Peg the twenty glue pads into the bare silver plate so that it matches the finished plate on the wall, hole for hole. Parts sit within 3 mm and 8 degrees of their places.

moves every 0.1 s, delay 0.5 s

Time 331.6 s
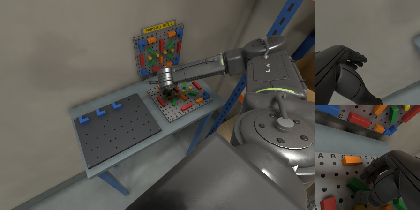C553 R516639379501600501527499596024t513520604i520557606m506556606r491536548l482535543e575562337 L396568279500600500562500421081t513510603i518411604m503410605r489410602l476412586e390519187 E462553

R470495489500467500500l500500501
R470497489500466500500r500500501l500500501e497496502
R470498489500466501500e495495503
R470498490500466501500
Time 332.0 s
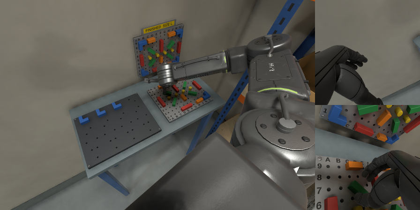C553 R512635378501600501514499599030t513518604i520561605m506560606r492534553l482533548e576560337 L396568279500600500562500421081t513510603i518411604m503410605r489410602l476412586e390519187 E462553

R470499490499466501500
R470499490500466500500
R470499490500466500500
R470499489500466501500
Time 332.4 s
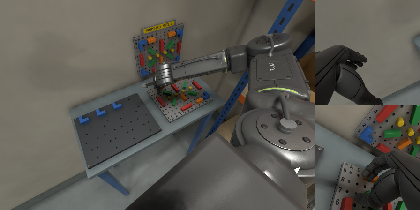C553 R502633375501600501479499598030t513518604i520561605m506560606r492534555l482532549e576560337 L396568279500600500562500421081t513510603i518411604m503410605r489410602l476412586e390519187 E462553

R470499490500466501500
R470499489499465500500
R470499490500465500500e472488511
R470499490500466500500e468490511
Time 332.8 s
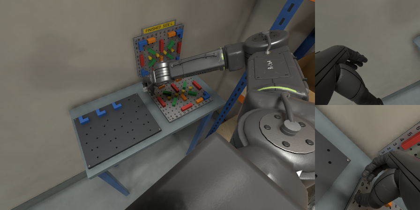C553 R492633373500600501444499583030t513518604i520561605m506560606r492534556l482532550e574559339 L396568279500600500562500421081t513510603i518411604m503410605r489410602l476412586e390519187 E462553

R470499490500466501500
R470498490500466500500
R470499490500466500500
R470499490500466501500
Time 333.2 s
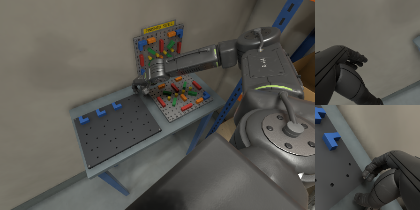C553 R482633369500600500417500555030t513518604i520561605m506560606r492534556l482532550e569558341 L396568279500600500562500421081t513510603i518411604m503410605r489410602l476412586e390519187 E462553

R469500489500465501500
R469501489500465501500
R469503488500467501500
R471505488500470501500
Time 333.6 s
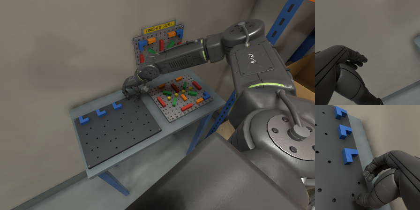C553 R474634367500600500403500525030t513518604i520561605m506560606r492534556l482532550e559555344 L396568279500600500562500421081t513510603i518411604m503410605r489410602l476412586e390519187 E462553

R475507490500476501500
R481508492500483500500
R487508495500490500500
R493507496500495500500
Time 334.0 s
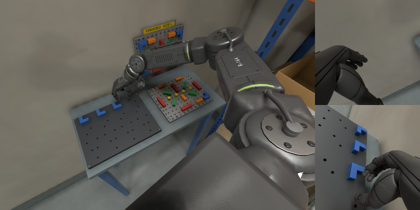C553 R463634364501600500402501482030t513518604i520561605m506560606r492534556l482532550e549561345 L396568279500600500562500421081t513510603i518411604m503410605r489410602l476412586e390519187 E462553

R497504498
hold
hold
hold
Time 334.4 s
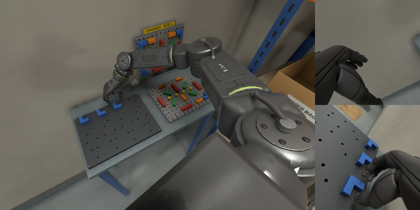C553 R454636361500600500411500454030t513518604i520561605m506560606r492534556l482532550e537567344 L396568279500600500562500421081t513510603i518411604m503410605r489410602l476412586e390519187 E462553

R501506500501499500500t500503500i500498500m500497500e496501499
R501511500t500505500i500496500m500494500e495504498
R501514500e493506498
R501512500t500504500i500496500m500494499
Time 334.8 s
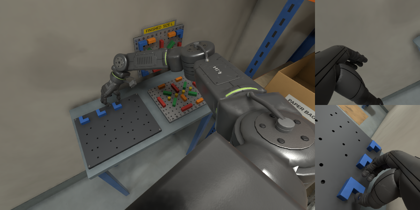C553 R452638360500600499413500450030t513518604i520561605m506560606r492534556l482532550e534569344 L396568279500600500562500421081t513510603i518411604m503410605r489410602l476412586e390519187 E462553

R501508499t500504500i500496500m500494499
Ri500496500m500495500
Rt500504500i500496500m500498500
Rt500504500i500496500m499501500
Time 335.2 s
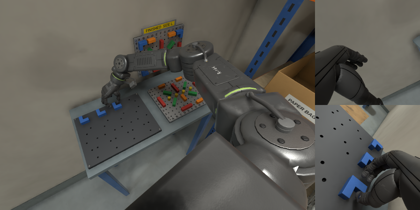C553 R452640360500600500414500450024t513521604i520558605m506557606r492534556l482532550e533569344 L396568279500600500562500421081t513510603i518411604m503410605r489410602l476412586e390519187 E462553

Rt500504500i500496500
Rt500499500i500498500
Rt500506498i499498499m500495499r500500499
Rt501513496i499494498m500492498r500500498l500501498
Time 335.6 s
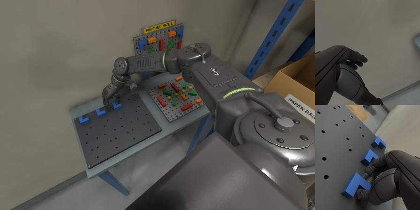C553 R452642360500600500414500450015t513525604i520554605m506552605r492534556l482532550e532570343 L396568279500600500562500421081t513510603i518411604m503410605r489410602l476412586e390519187 E462553

R501498500t502518493i498492497m500490496l501500498
R501495500t502517494i499492497r500500497
R501491500t502517494i499491497l501501498
R502487499m499491496r500500498l501500498
R504482500500503500500r500500498
